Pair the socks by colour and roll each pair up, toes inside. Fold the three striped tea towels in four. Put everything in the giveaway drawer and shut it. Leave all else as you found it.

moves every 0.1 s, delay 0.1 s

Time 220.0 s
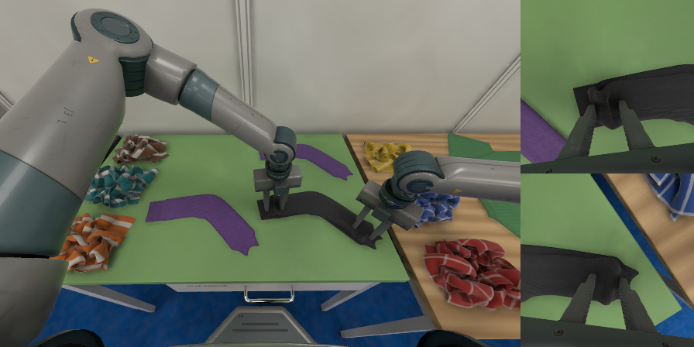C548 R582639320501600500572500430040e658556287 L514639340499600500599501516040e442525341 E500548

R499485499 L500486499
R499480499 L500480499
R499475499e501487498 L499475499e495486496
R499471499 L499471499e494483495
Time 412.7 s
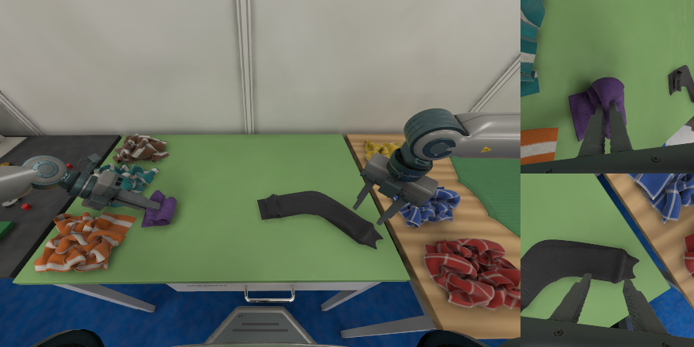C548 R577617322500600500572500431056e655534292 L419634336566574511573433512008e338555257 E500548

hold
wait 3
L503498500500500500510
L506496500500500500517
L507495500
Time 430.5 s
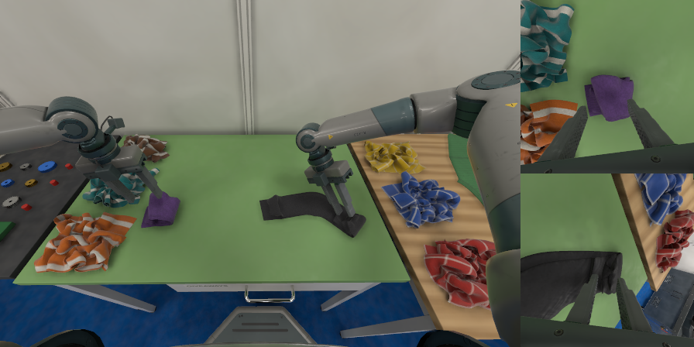C548 R570632332546576455555435447036e611541334 L418618335508600501598491515070e346542281 E500548

R500491500514500515504
R501489499515500515500
R502488497515501515505
R504486496515501515500
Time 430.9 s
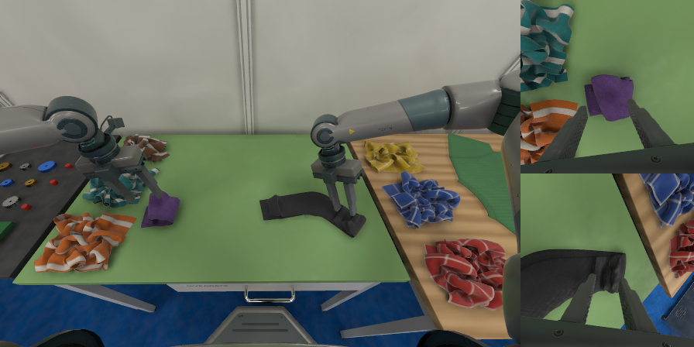C548 R569630332535587466563451440040e620538328 L418618335508600501598491515070e346542281 E500548

R505485494514500515500
R504488495510500511500
hold
hold
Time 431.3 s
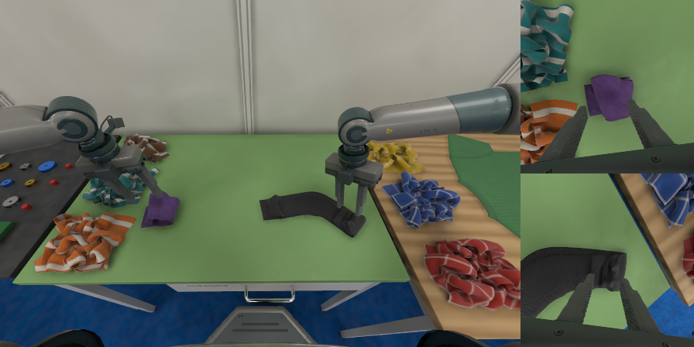C548 R571625331519596481569473433045e635535317 L418618335508600501598491515070e346542282 E500548

hold
hold
hold
R507502494505500505500
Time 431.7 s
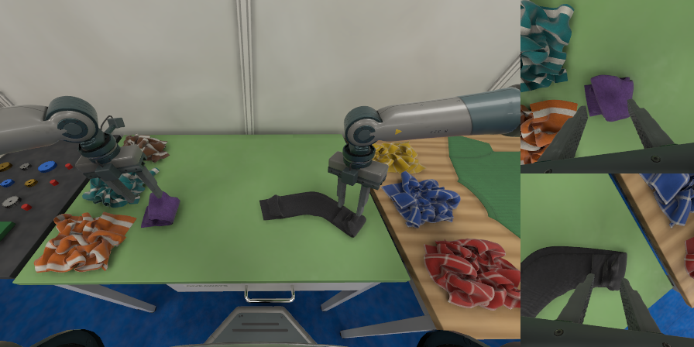C548 R571625331518597482569474433045e635535316 L418618335508600501598492515070e346542281 E500548

R513504489509500509500
R518506484513500513500
R519506482514500514497
R519506482515500515500
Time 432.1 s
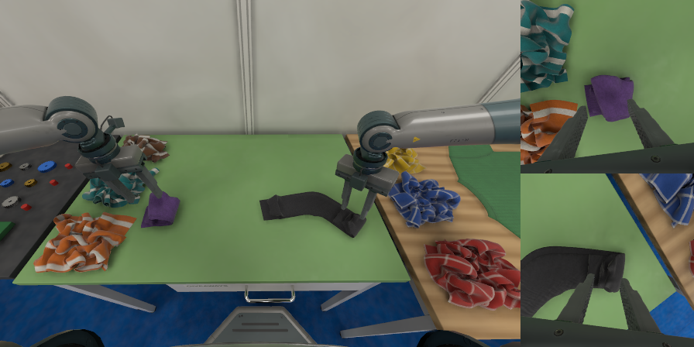C548 R574627328509599491571487431045e648538303 L418618335508600501598491515070e346542281 E500548

R518505483515500515500
R518505483515500515500
R517504483514500514500
R512503487510500510500
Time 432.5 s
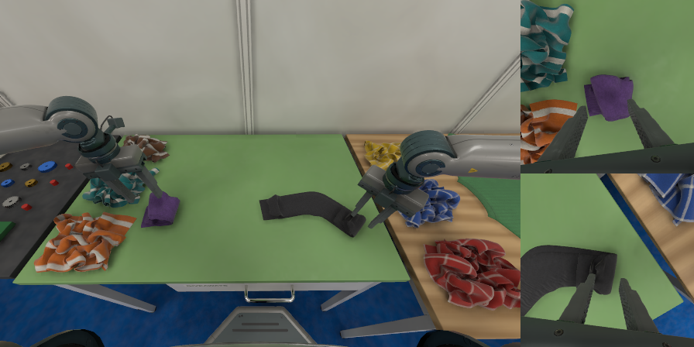C548 R580629323492599507571511431042e662545279 L418618335508600501598491515070e346542282 E500548

R507501493
hold
hold
hold
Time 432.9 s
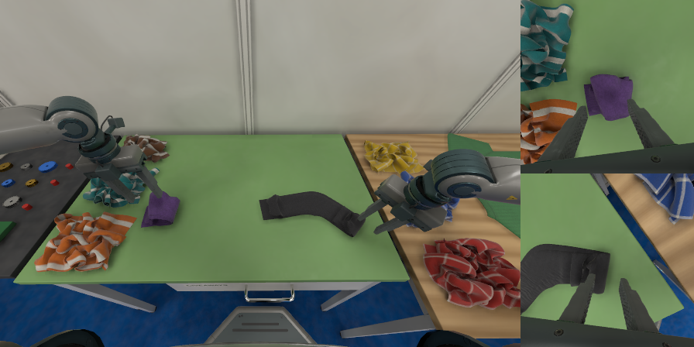C548 R582629321485598514570520432042e665548271 L418618336508600501598492515070e346542282 E500548

hold
hold
hold
R500499499
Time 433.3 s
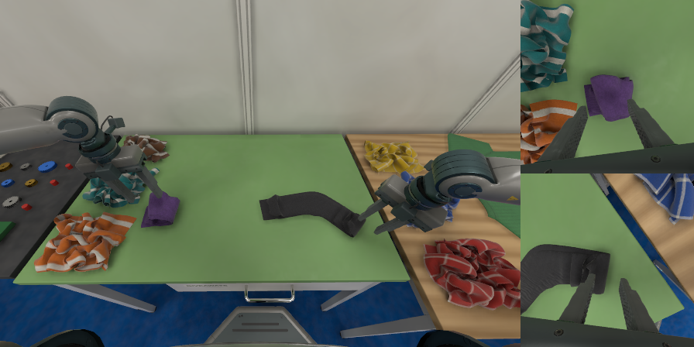C548 R583629321486598514570520432042e665548271 L418618336508600501598492515070e346542282 E500548

R499499499
hold
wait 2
R499503500
R498507500
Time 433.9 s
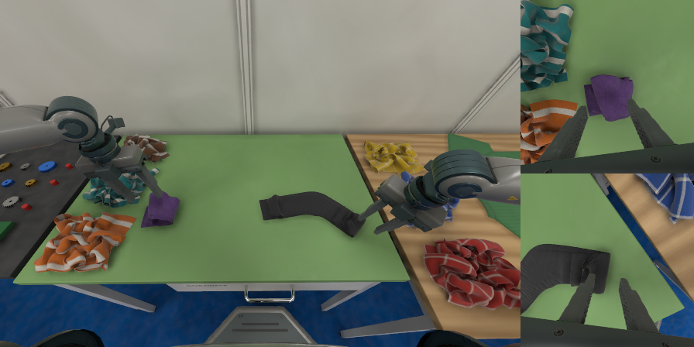C548 R582629321486598514570520432042e665548271 L418618336508600501598492515070e346542282 E500548

R497511501
R497512502
R496512502
R496512503e495501512
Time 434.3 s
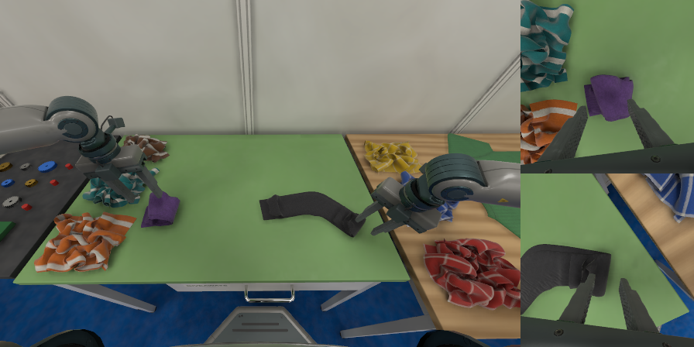C548 R581633321486598514570520432042e665549274 L418618336508600501598492515070e346542282 E500548

R496512503e496500512
R496511504
R496511503
R497510502
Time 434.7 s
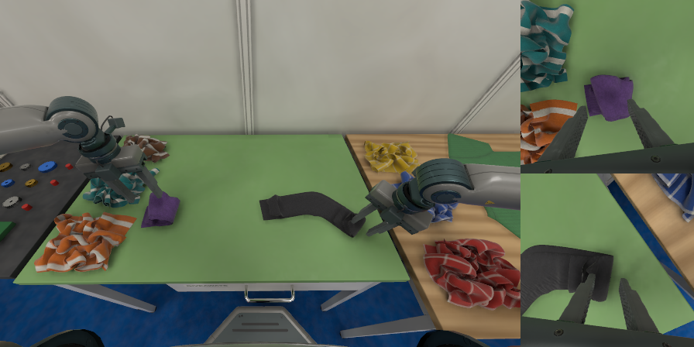C548 R580637323486598514570520432042e663549277 L418618336508600501598492515070e346542282 E500548

R498508501
R499505500
R500504499
hold
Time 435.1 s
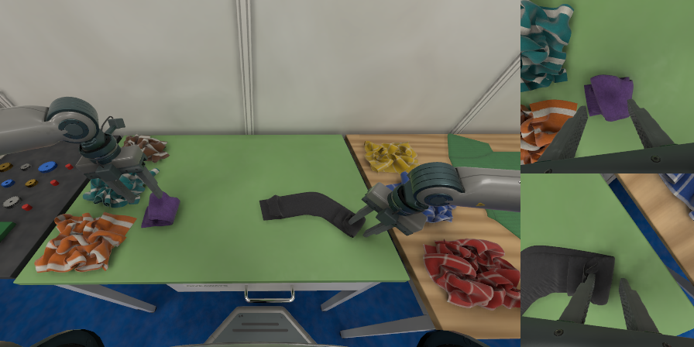C548 R580640323486598514570520432042e663550278 L418618335508600501598492515070e346542282 E500548

R500502499
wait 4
R500502500
hold
R500502500500500500492
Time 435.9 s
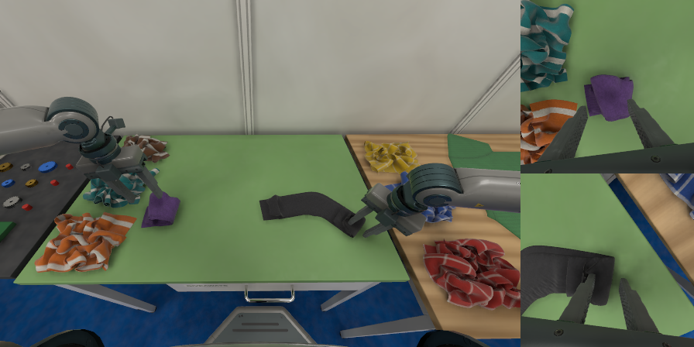C548 R580640323486598514570520432042e663550279 L418618336508600501598492515070e346542282 E500548

R498501501502500501500
R497501502504500504486
R496500503506500506500
R496500503507500507490
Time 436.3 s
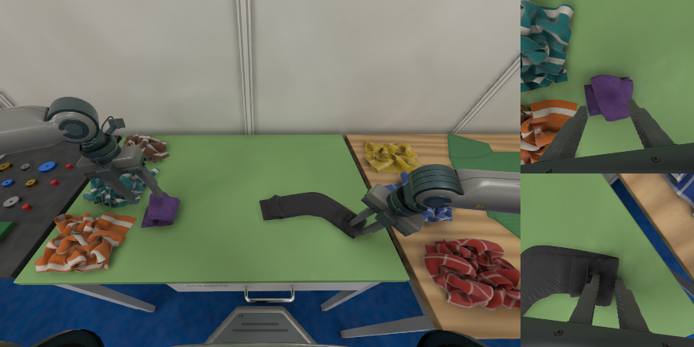C548 R579640324483597516570523432028e664551276 L418619336508600501598492515070e346542282 E500548

R495499504506500506490
R496498503503500504493
R496498504
R496499503501500501494
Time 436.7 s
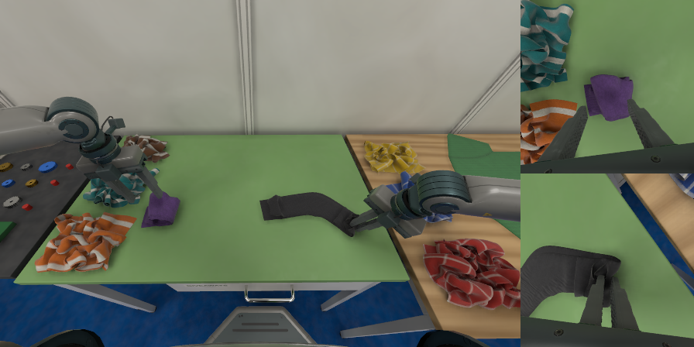C548 R578640325478595521568530434011e665552273 L418618336508600501598492515070e346542282 E500548

R497499502501500500494
R498500501
hold
hold
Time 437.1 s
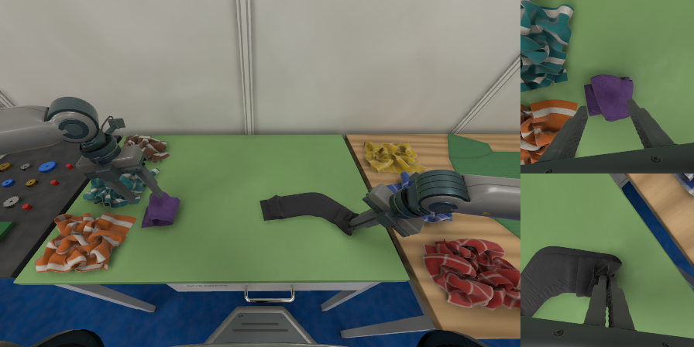C548 R577640326478595522568531434005e664552274 L418618336508600501598492515070e346542282 E500548

R500501499500500500490
R500501499
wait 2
R500501499
hold
R500502500
hold
R500501499
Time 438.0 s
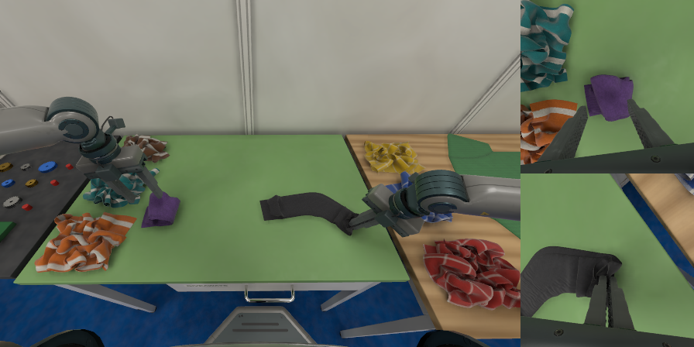C548 R577640326478595522568531434004e664552274 L418618336508600501598492515070e346542282 E500548

hold
R500501499
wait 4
R500498499496500497500
R500495499493500493500
R500492500490500491500
R498491501490500489500
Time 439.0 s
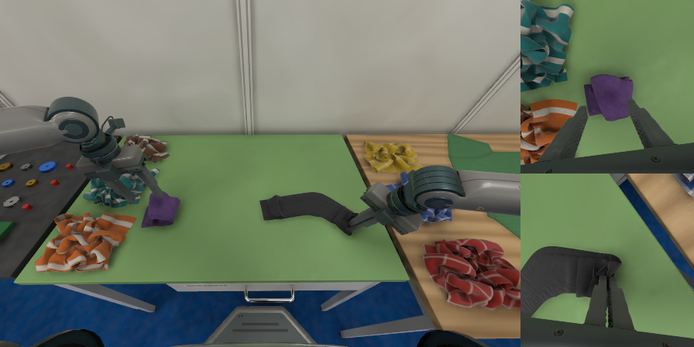C548 R577639326483597516570524432004e662551280 L418618336508600501598492515070e346542282 E500548

R497489502490500489500
R496488503490500489500
R496487504489500489500
R495486505488501488500
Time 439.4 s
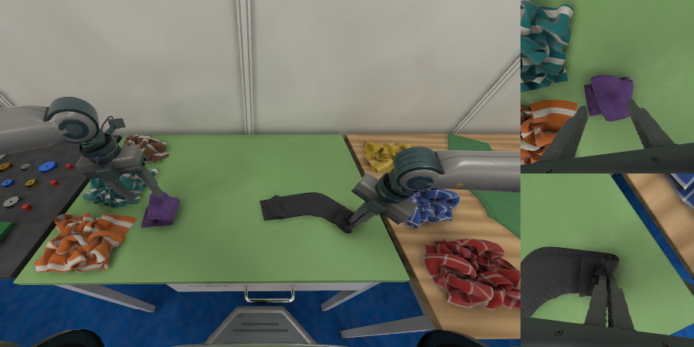C548 R576636327495600505572508431004e656546293 L418618335508600501598492515070e346542282 E500548

R493484506487500487500
R492483508487500486500
R491484508486500486500
R490487508487500486500
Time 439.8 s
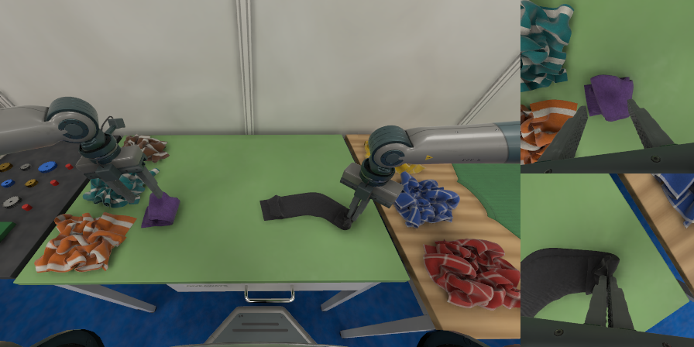C548 R574631329509599491571487431004e644541308 L418618335508600501598492515070e346542282 E500548

R490491508487500487500e456488543
R491495507488500488500
R491498507489500488500
R492500507490500489500
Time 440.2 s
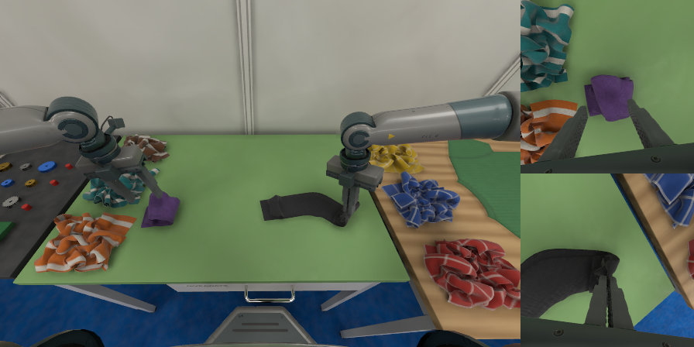C548 R571629332523595477568468434004e631538320 L418618335508600501598492515070e346542281 E500548

R492501508490500489500
R492502507489500489500
R493503507489500489500
R493503506490500489500
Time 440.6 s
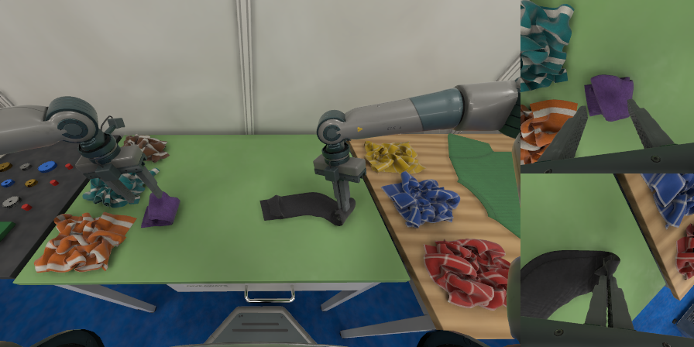C548 R568629334533589468563454438004e622538327 L418618335508600501598492515070e346542281 E500548

R494504506491500490500
R494504505493499492500
R494505505494499494500
R495506504495500494500
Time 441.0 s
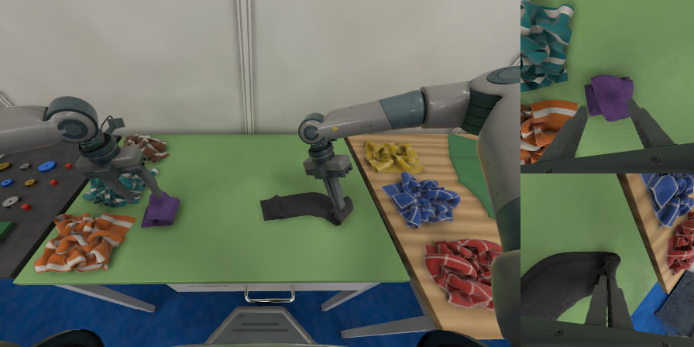C548 R566631337543580459558441444003e609542335 L418618335508600501598492515070e346542281 E500548

R496508504495500494500
R496509504495500494500
R496510504495500495500
R497510503495500495500
